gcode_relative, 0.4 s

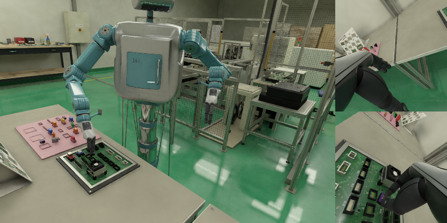R 467 -134 67, 3 3 -100, 77 64 4, 1, tips 15 35 124, 16 56 126, 6 45 63. L 256 376 229, 0 0 -100, -100 0 0, 96, tips 15 12 123, 21 -106 124, 4 -106 125. Base. Camera 1206 347 622, -91 -16 -38, -20 98 6

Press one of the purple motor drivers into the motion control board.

T1 G91 G1 X5.2 Y20.0 Z-13.7 A-0.3 B0.2 C14.1 S0.0
